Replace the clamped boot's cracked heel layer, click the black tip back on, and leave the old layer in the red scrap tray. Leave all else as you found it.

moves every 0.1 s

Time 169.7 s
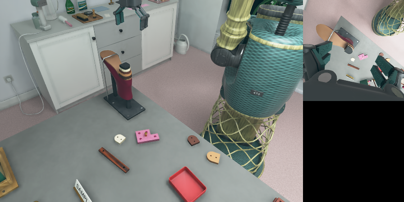C541 R477587478501600499588499453112e596507483

R500500500500500500460
R500501499500498500460
R499504497500495500460e498501494
R497507495500490500477e496503488
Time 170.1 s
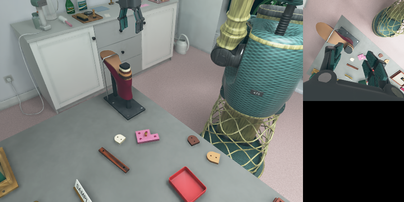C541 R477588477501600499590499457064e596507482

R494511493500486500500e493504486
R493513492500483500500e492505483
R494514492500482500500e492507478
R494515492501482500500e493508475
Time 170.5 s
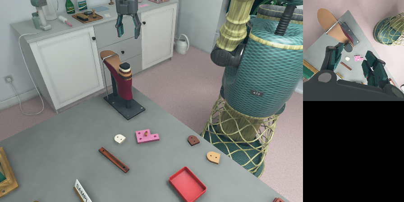C541 R474594474501600499598499482064e593510475

R494515492501481500500e493509473
R494515493500481500500e493509476
R495515493500481501500e493507484
R495516493500482501500e493506486
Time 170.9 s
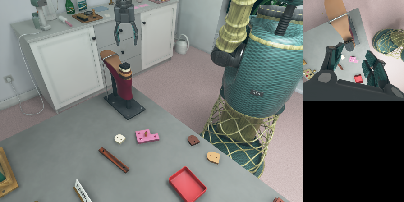C541 R471601471500600500599500511064e589513465

R495516494500482500500e492504493
R495517494500481500500e491500503
R496516496500481500500e492502498
R497516496500482500500e493503494
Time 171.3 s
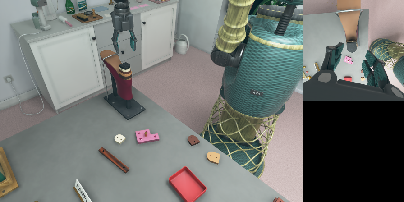C541 R469607469500600500594500535064e585515463

R498517495500482500500e492501502
R497517497500482500500e492497511
R498516499499483500500e493498507
R499512499499486501500e496501498
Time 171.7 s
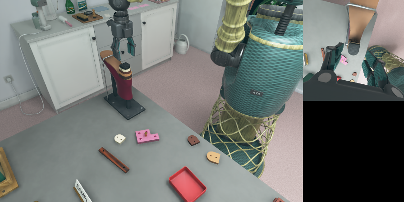C541 R468615468500600500581500559064e582514465

R501508498500491501500e498503493
R501504499501495500500e499503494
R500502500500498500500e499501498
R500501500500499500500
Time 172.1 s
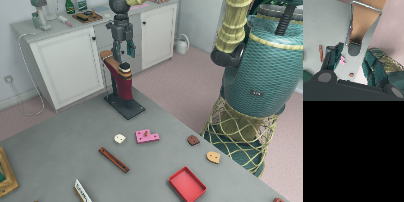C541 R468618467500600500575500566064e581515463

hold
hold
hold
hold
R500508501
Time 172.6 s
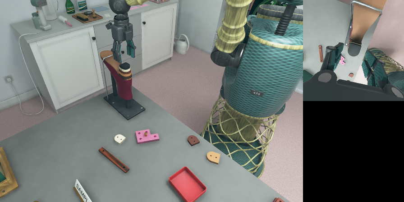C541 R468618467500600500575500566064e581515463

R500516501
R500520501
R501519500e494503498
R501515500e495503497
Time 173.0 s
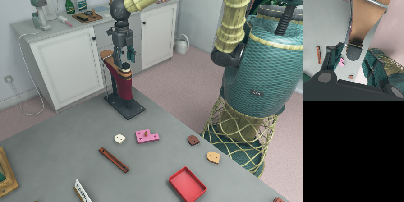C541 R468624468500600500575500566064e578516463

R500510500e496502498
R500506500e498500499
Re500500499
hold
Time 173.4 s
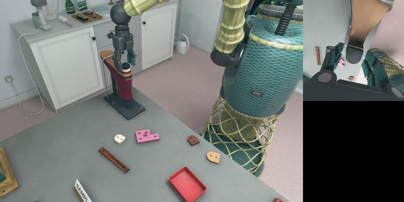C541 R468629468500600500575500566064e577517462

R501499500499500500460
R501499500499500500460
R501500501500500500460
R500500500500500500460
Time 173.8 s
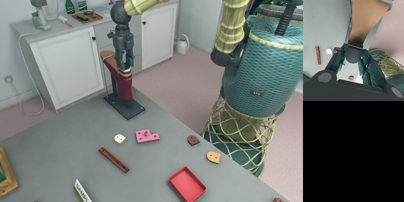C541 R468628468500600499575500566041e577516463

R500500500500500500490
R500500500500500501490
R500500500500500500490
R500500500500500500500
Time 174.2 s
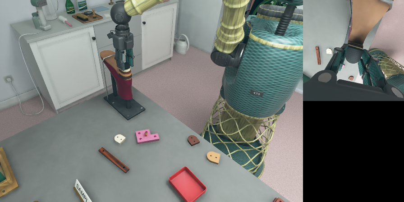C541 R468628468500600499575500566041e576516463

hold
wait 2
R500495500
R500491500
R501486500e506499498
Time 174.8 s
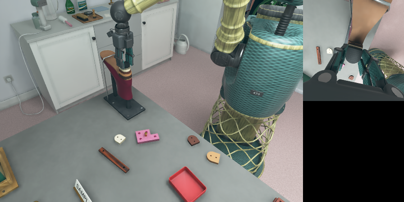C541 R468627468500600500575500566041e577516463

R501487500
R500487499
R500487500
R501491500
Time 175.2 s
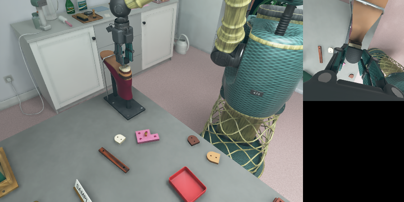C541 R468620468500600499575501566041e580515463

hold
hold
hold
R495497494
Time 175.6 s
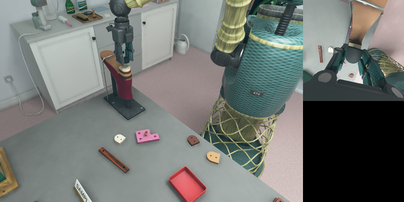C541 R468620468500600500575500566041e580515463

R488493486
R479491476e486508487
R473493469e481512483
R469499463e475515482
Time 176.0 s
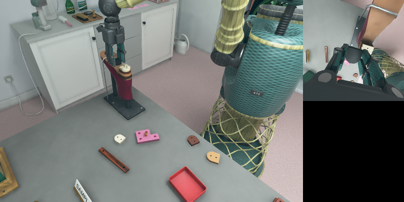C541 R458617456500600500575500566041e574519459

R468507462e471517483
R469517464e469519483
R471526466e469521482
R475535471e470521483
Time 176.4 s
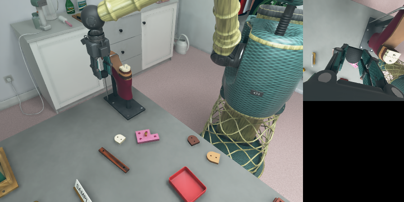C541 R445626441501600500575500566041e560527451

R479541475e472521484
R483546480e474521486
R487548484e476522486
R490550487e478522488
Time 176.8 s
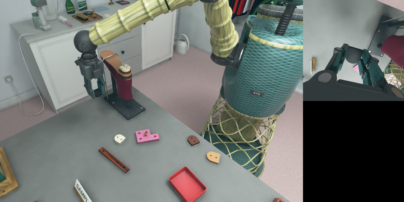C541 R437646433500600500575500566041e549537444

R492551489e479521489
R493552493e479522489
R495552494e479522490
R497552496e480522491
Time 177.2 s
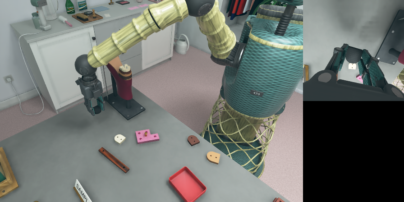C541 R434669430500600500575500566041e539547439

R498552497e480523492
R499551498e480523493
R499548498500499500500e481522494
R500538499e485518495
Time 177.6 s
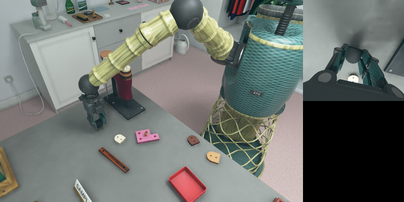C541 R434691429501600500574500567041e530557435

R501528499
R501517500
R501510500
hold
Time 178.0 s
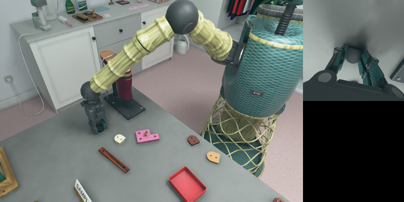C541 R434697429500600500575500567041e526562435

hold
R500502500500500500523
hold
hold
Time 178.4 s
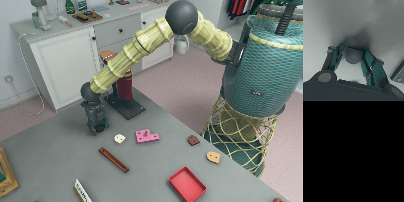C541 R433698429500600500575500567064e526562435

hold
hold
hold
hold
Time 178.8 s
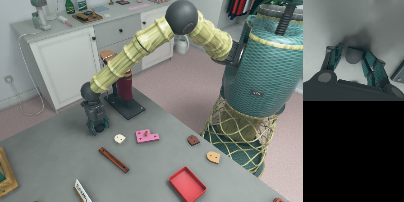C541 R434698429500600500575500567064e526562435

R501490500
R501480500
R501469501e513486501
R501462500e516484502
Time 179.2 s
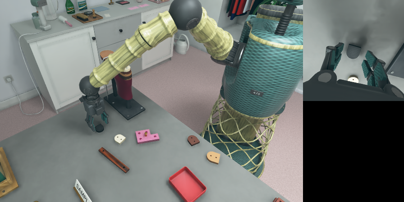C541 R434688429500600500574500567064e529558436

R502454501e519479505
R502449502e520476507
R503446503e521476508
R505446505e521477509
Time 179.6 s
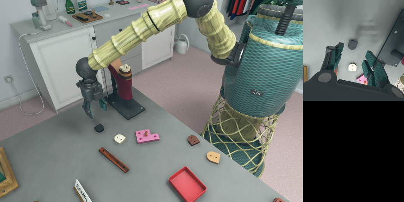C541 R435666430500600499574501567064e538548439

R506446507e522477510
R508447508e522477511
R510448511e523477512
R512449513e524477513
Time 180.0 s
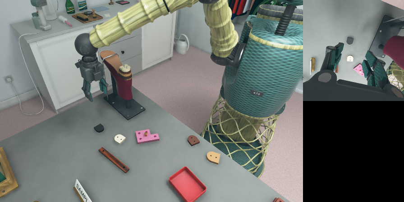C541 R438646433500600499574501567064e548538443

R515451517e525478515
R518454520e527478516
R522458525501501500500e528477517
R525463529e530477518
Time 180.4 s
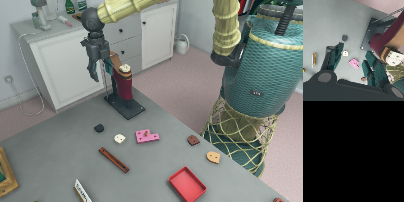C541 R447624443499600500575501566064e560527451

R530473534e531479518
R533482537e532481518
R534494539e529483518
R533504539e525486516
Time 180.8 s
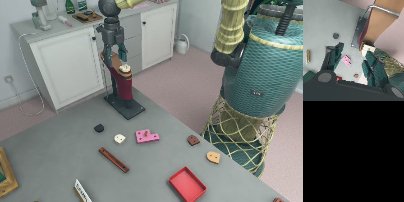C541 R459617457499600500575501566064e574519459

R527514532500500499500e517491512
R520520522e508496507
R510523511e499500501
R503523503e493502497
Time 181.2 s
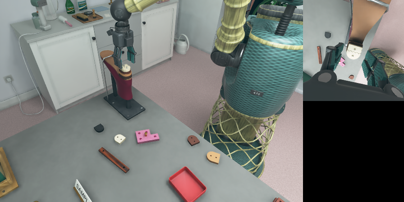C541 R468625467500600499575501566064e578516463

R500519500
R500514500
R501507500
hold
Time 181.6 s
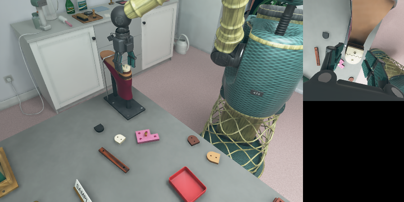C541 R468631468500600500575500566064e575517462

hold
R500499500500500500460
R500499500500500500460
R501500500500500500460
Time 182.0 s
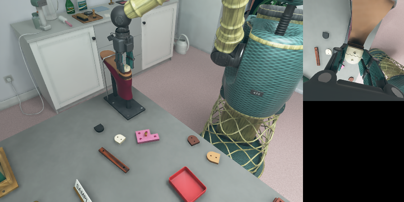C541 R468631468500600500575500566043e575517462

R501500500500500500490
R500500500500500500490
R500500500500500500490
hold
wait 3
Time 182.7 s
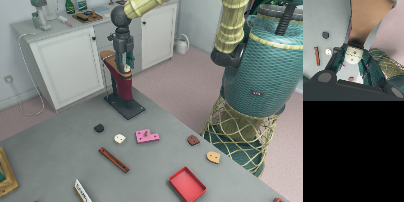C541 R468631468500600500575500566043e575517462

R500492500
R500483500
R501477500e511498500
R502475498500502501500e513499497
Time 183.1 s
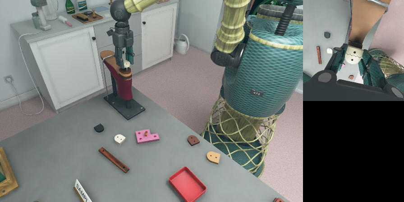C541 R468624468500600500575500566043e578516463

R507475489500505500500e517500492
R513479480500509500500e521503484
R520489467500512500500e526508474
R526499457500514500500e529512468
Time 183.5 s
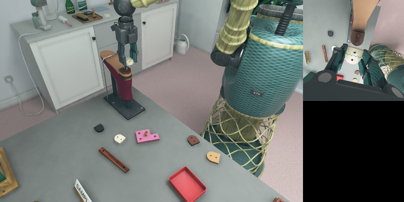C541 R473617459499600499583501556043e587517456

R528507454500515500500
R528511454500515500500e524507485
R527514455500515499500e516498503
R526516456499516500500e511494511
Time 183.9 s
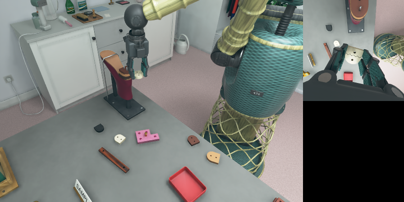C541 R486622437500600501594500533043e598521448

R526519456499516500500e507493512
R527519455499515500500e505495508
R526520456499515500500e504499501
R526521457499515500500e500499501
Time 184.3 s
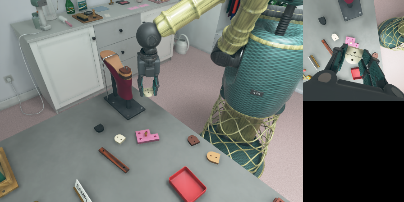C541 R496630419499600501599500513043e601520449

R526523457499515500500e499501498
R525523457498515500500e497502496
R525524457498515500500e494503495
R525525457499515500500e493505492
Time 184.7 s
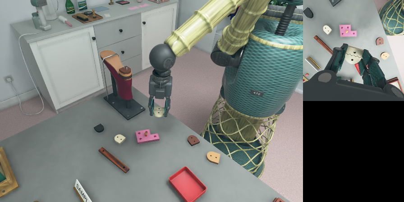C541 R509642398499600500599501487043e601521447

R525526458499516500500e489505492
R525527458499516500500e490507489
R524527459499515500500e488509487
R524529459499515500500e483509487
